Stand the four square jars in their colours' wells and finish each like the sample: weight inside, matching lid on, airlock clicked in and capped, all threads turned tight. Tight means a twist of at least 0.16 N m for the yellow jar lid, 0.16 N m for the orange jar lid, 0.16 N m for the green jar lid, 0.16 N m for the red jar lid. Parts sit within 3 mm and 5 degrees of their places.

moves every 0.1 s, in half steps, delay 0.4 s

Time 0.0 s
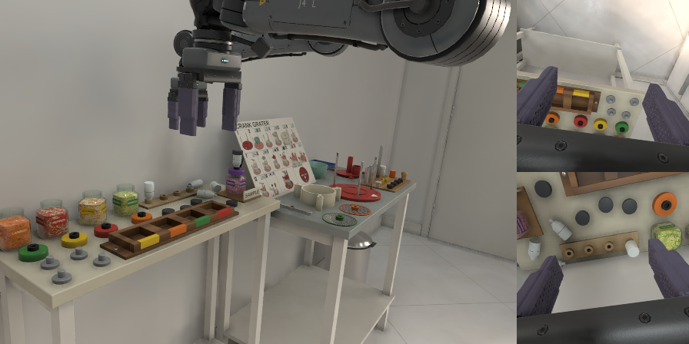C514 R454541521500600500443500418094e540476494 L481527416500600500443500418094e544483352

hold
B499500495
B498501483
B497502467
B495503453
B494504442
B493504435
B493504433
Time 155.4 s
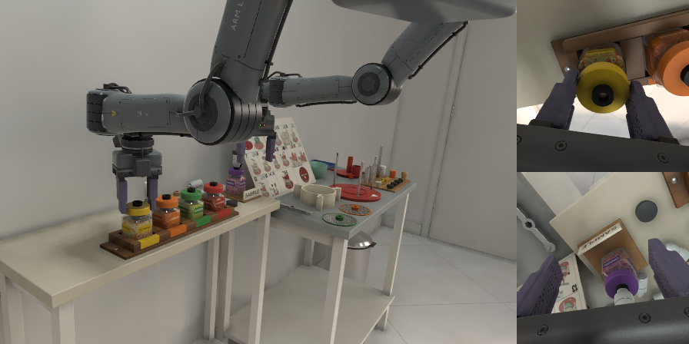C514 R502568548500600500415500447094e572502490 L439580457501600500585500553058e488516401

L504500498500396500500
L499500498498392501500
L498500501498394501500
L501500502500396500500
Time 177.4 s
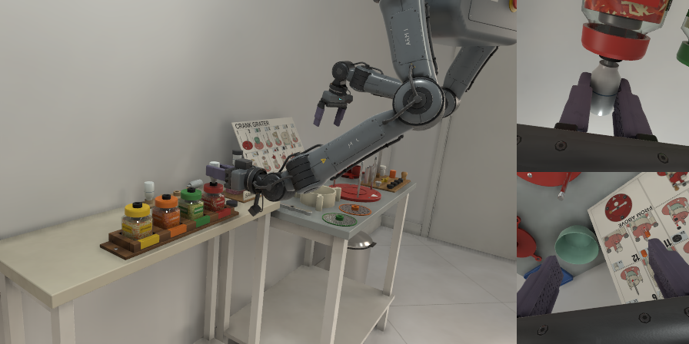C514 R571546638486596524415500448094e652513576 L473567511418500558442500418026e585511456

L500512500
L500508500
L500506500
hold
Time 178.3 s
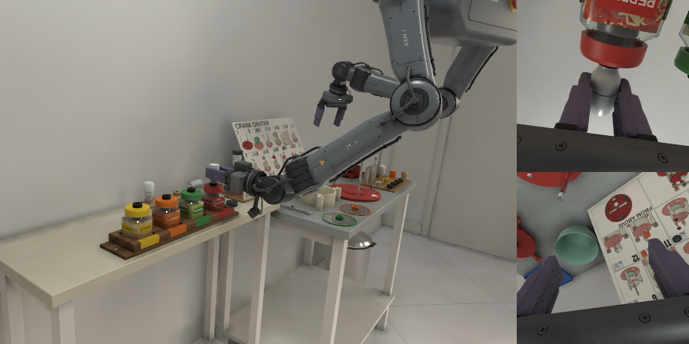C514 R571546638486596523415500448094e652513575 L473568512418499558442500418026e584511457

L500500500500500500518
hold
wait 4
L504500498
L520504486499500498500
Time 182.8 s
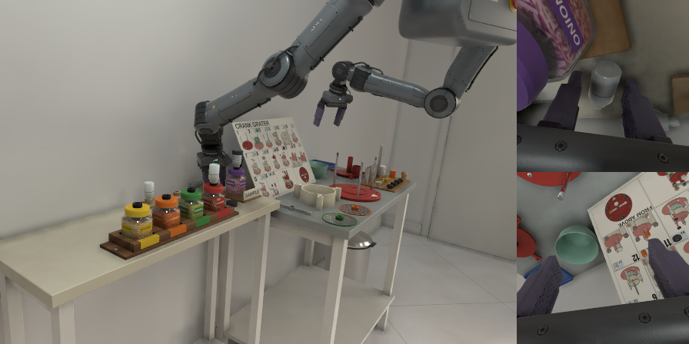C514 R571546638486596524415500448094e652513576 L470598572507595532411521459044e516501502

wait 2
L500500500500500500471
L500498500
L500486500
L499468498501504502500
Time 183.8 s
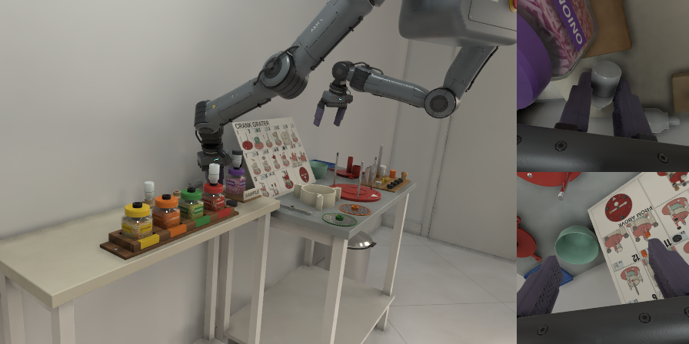C514 R571546638486596524415500448094e652513575 L470596572507595532411521459026e517501501

L493434424516574559500
L493446413514572564500
L493454409510568568500e517444353
L492458407507566572500e524434367
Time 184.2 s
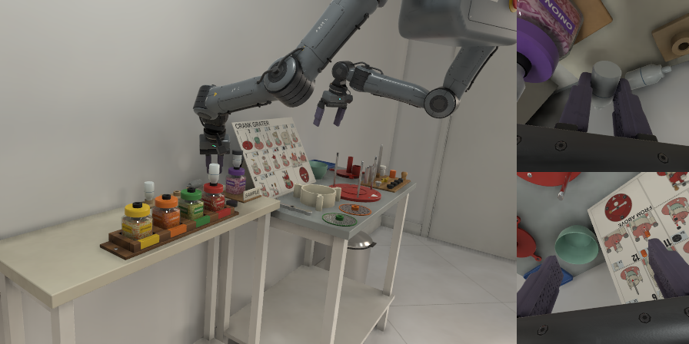C514 R571546639486596523415500448094e652513575 L469581568497591541401501490026e519504482

L489458406503564573500e528426381
L487458402499560578500
L487458402496554581500
L489458401494550582500
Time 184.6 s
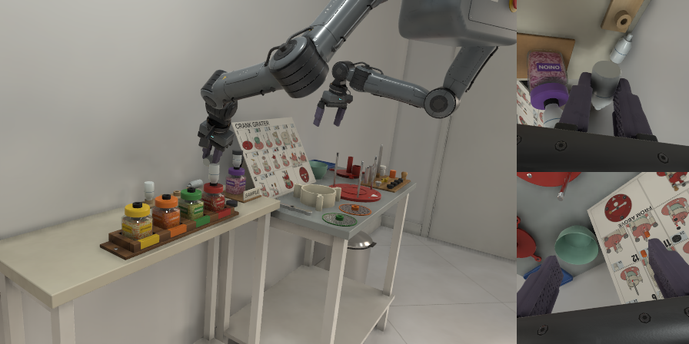C514 R571546638486596523415500448094e652513575 L468568549481582555420455539026e521495449

L488460399489546585500
L488462398485544586500e551456449
L488478398482538588500e563484464
L488498398481532591500e554502479
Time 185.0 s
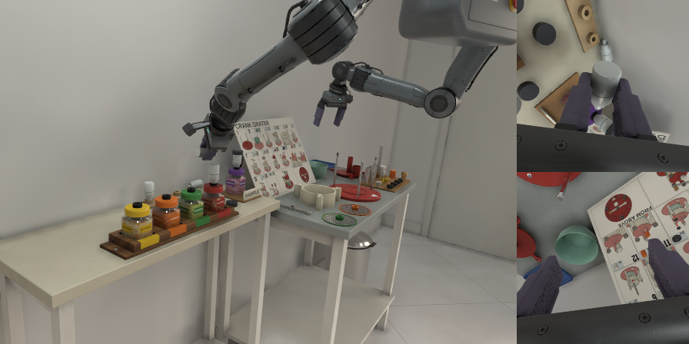C514 R571546638486596523415500448094e652513575 L466559528466566567481426564026e527479426

L490528417479528587500e534528502
L493554442478522581500
L495560469484514560500
L499552487489506538500
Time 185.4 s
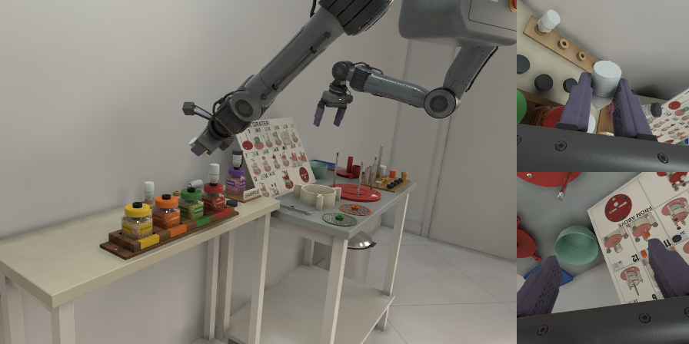C514 R571546638486596523415500448094e652513575 L464552506453548574548443567026e538469414

L498532496491502519500
L500512500496500506500
hold
hold
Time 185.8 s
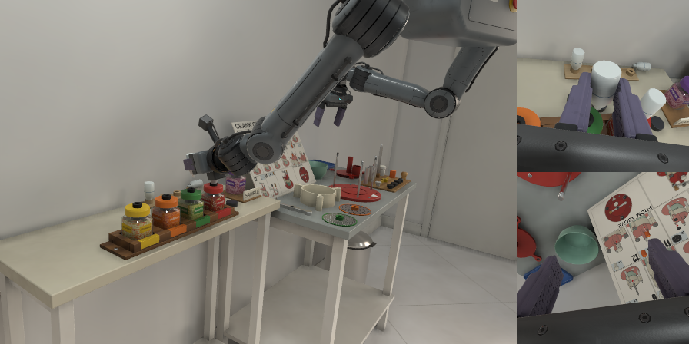C514 R571546638486596524415500448094e652513576 L462561493444528578579491561026e543478418

hold
L499502498
L499506498
L500510500
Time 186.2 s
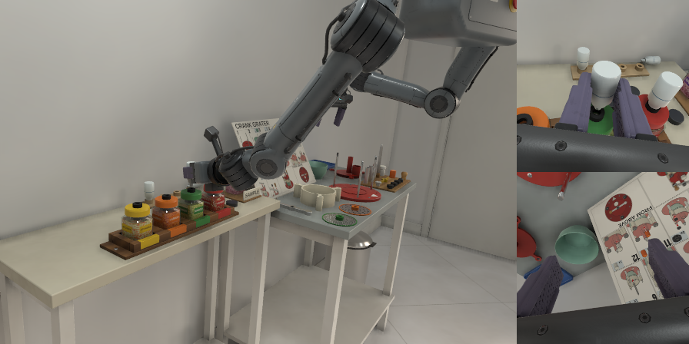C514 R571546638486596524415500448094e652513576 L462565493442526577580500560026e544483421

L500510500
L500510500
L502512499
L502514499
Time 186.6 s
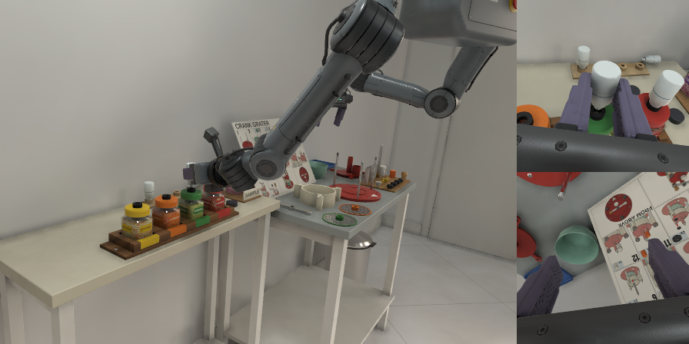C514 R571546638486596524415500448094e652513576 L462566492442526577580500560026e544483421

L501510502
L498510501
L500514500
L500518500
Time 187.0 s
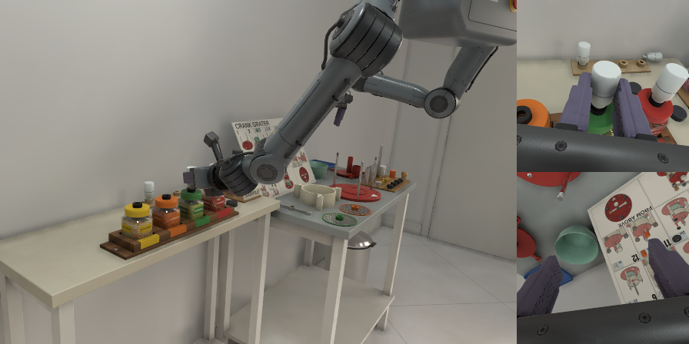C514 R571546638486596524415500448094e652513575 L462569492442526577580500560026e544485422

L502514499
L500508500
L500506500
hold
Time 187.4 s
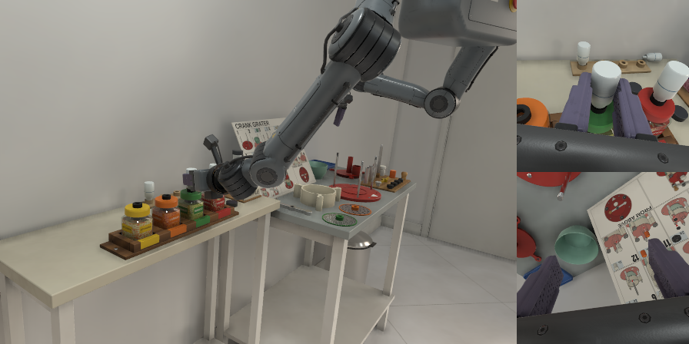C514 R571546638486596523415500448094e652513576 L462570492442524578580500560026e544486424

hold
L500500500500500500500
hold
hold
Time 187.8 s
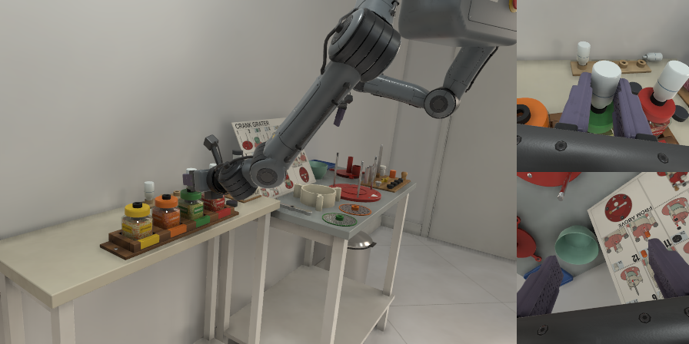C514 R571546638486596523415500448094e652513576 L462570493442524578580500560026e544487424

L500500500
L500500500500500500540
L500500500500500500540
L500500500500500500540
L500500500500500500540
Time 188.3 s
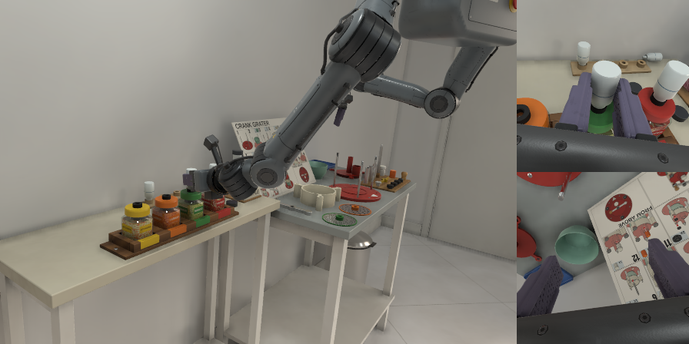C514 R571546638486596524415500448094e652513576 L462570493442524578580500560026e544487424

L500500500500500500536
hold
hold
hold
L505500496499500498500
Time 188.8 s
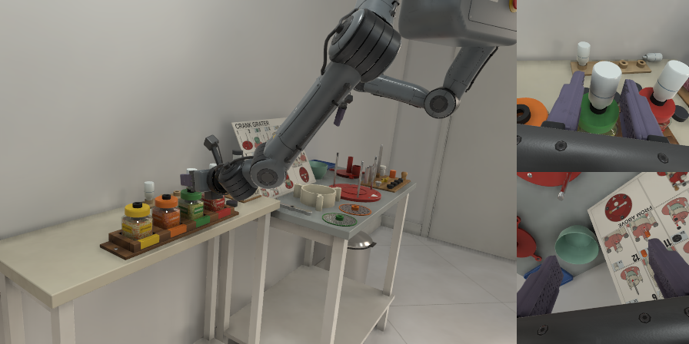C514 R571546638486596524415500448094e652513576 L462570492442524578580500560048e544487424

L517496479496500497500
L522482467499496489500
L517448475512486464500
L507418492522478439500
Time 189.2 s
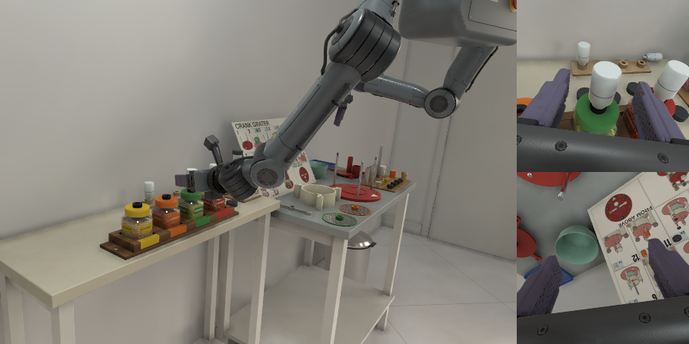C514 R571546638486596524415500448094e652513575 L462570492442524578580500560069e544487424

L499408512528472427500e524420451
L496418535529466425500e554472475
L496452568527462426500e561538507
L495484593523460427500e536582539
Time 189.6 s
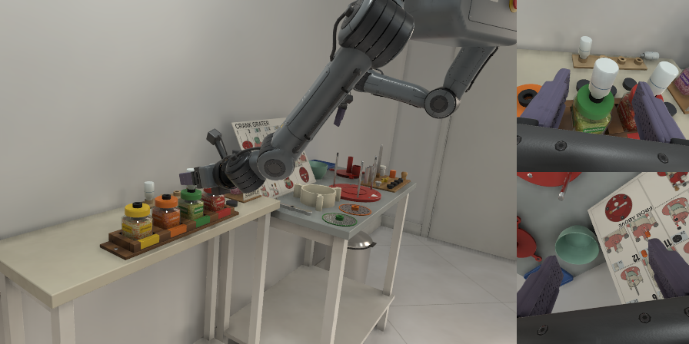C514 R571546638486596523415500448094e652513575 L466564487442530576576488564069e547478417

L493504603524456429500e496584553
L492520601522452430500e464572556
L493530598522448433500
L493534598519444436500
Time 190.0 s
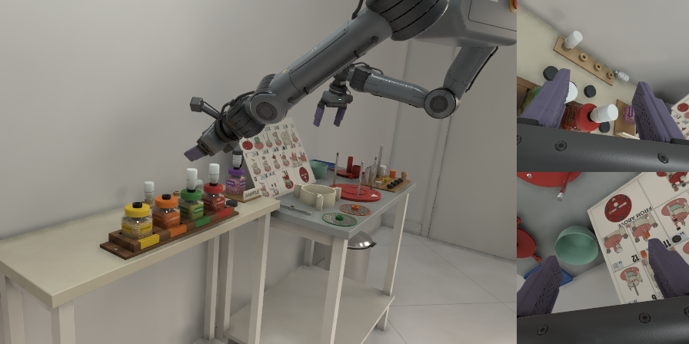C514 R571546638486596523415500448094e652513576 L465548495445547569537440571069e556472411

L495536597517442437500
L494534596516438440500
L493534594515434442500e473572623
L494538596514432445500e483566638
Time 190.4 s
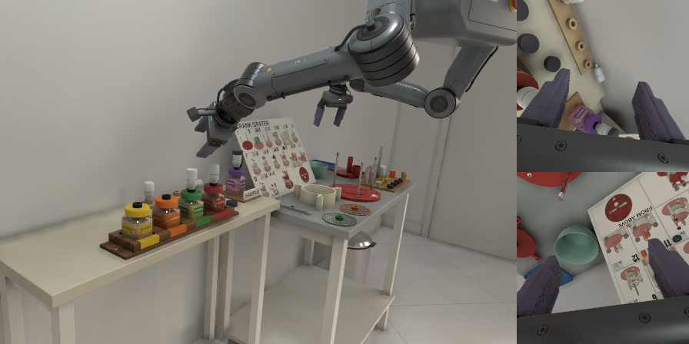C514 R571546638486596524415500448094e652513576 L464551518451563560474424559069e551490425

L491544595511430448500e490552644
L489548589510428451500
L490560582507426455500
L489570571506426460500
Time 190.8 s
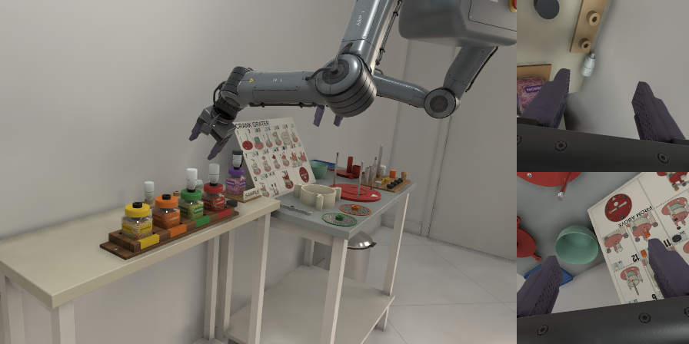C514 R571546638486596524415500448094e652513576 L462559539459578547421444524069e543506448

L485576553503428463500
L484576536502436471500
L485564520500452480500
L490548507499470489500
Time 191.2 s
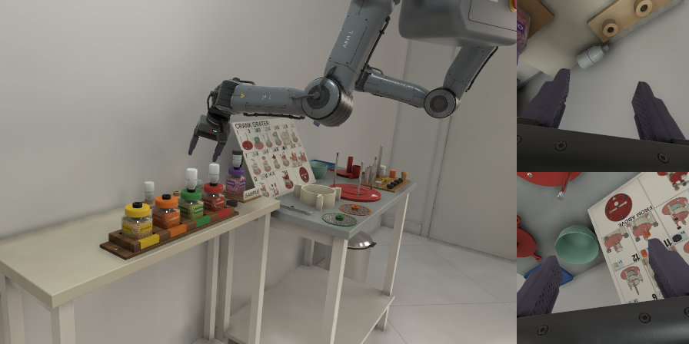C514 R571546638486596524415500448094e652513576 L460571559468589534407478470069e540514480

L493526499
L496508497500496500500
hold
hold
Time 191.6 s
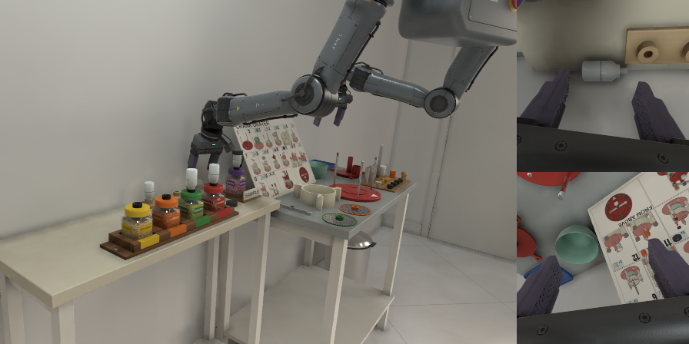C514 R571546639486596524415500448094e652513576 L457586569477595522428499431069e535512499

hold
L495520504
L490538507
L490538507498502501500
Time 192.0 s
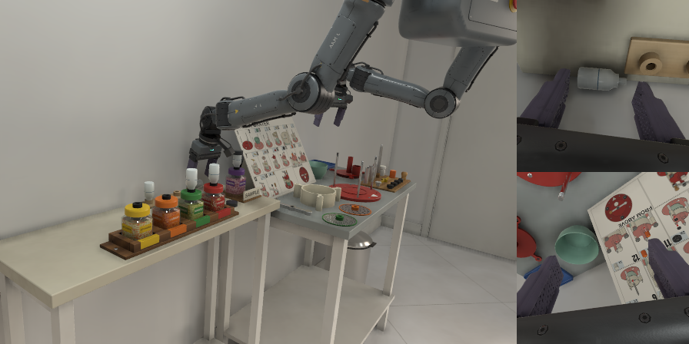C514 R571546638486596524415500448094e652513576 L456590569477595521433500426069e534511502

L494530505
L497516504
L498504501
hold
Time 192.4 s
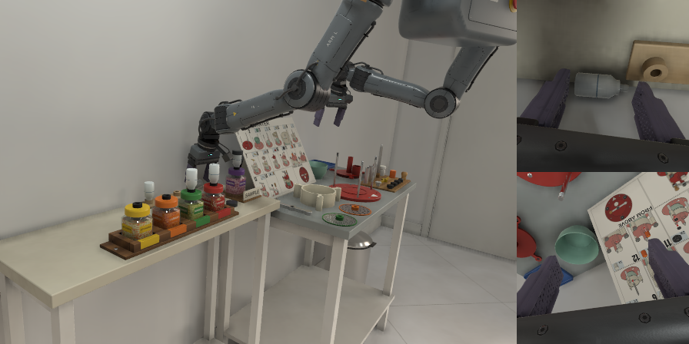C514 R571546638486596524415500448094e652513575 L455595570477595521433500426069e532510504

hold
L500502500500500500460
L500502500500500500460
L502502499500500500460
hold
L502502499502500499460
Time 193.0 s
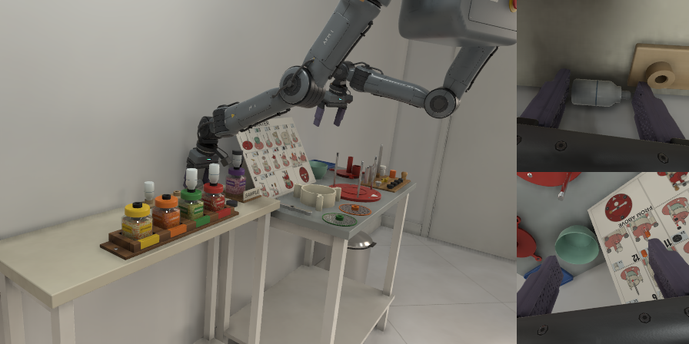C514 R571546638486596524415500448094e652513576 L454598571477595520432499427069e529508506

L503502501502500499490
L503498501500500500490
L507482497500500500490
L510462493
L516444488
